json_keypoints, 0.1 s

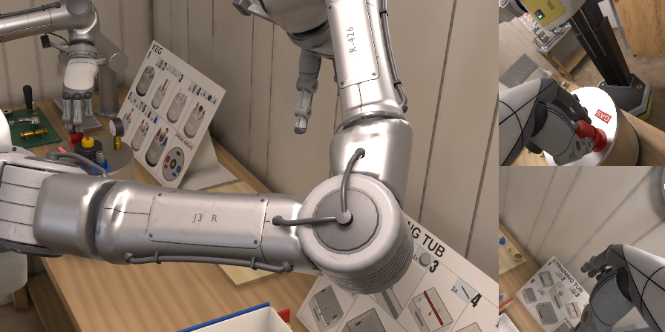R 499 -332 538, 0 0 -100, 100 0 0, 104, tips 9 -10 133, 25 112 135, 7 113 135, -11 113 131. L 534 389 250, -1 -1 -100, 64 77 -1, 16, tips 16 -33 133, 27 -66 135, 6 -65 134, -11 -47 60. Base. Camera -288 -939 980, 63 61 -48, 70 -71 3
{"right": {"points": [499.1, -332.3, 658.2, 437.1, -332.2, 538.3, 560.8, -332.2, 538.1], "thumb": [8.8, -10.0, 133.1], "index": [24.9, 112.2, 134.9], "middle": [6.5, 112.7, 135.3], "ring": [-11.4, 113.1, 131.3]}, "left": {"points": [535.7, 390.1, 369.9, 545.8, 403.3, 249.7, 522.5, 375.6, 250.2], "thumb": [15.8, -33.2, 133.2], "index": [26.8, -65.9, 134.6], "middle": [5.8, -65.4, 134.1], "ring": [-10.7, -46.6, 60.3]}, "base": [0.0, 0.0, 0.000]}

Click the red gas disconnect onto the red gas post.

{"right": {"points": [499.7, -331.9, 658.4, 437.7, -331.8, 538.5, 561.4, -331.8, 538.3]}, "left": {"points": [536.2, 390.3, 370.9, 541.5, 398.0, 250.7, 527.8, 381.5, 251.0], "thumb": [18.8, -61.2, 122.4], "index": [23.1, -51.4, 129.2], "middle": [5.7, -52.6, 128.3], "ring": [-10.7, -46.0, 60.4]}, "base": [0.2, 0.1, 0.000]}
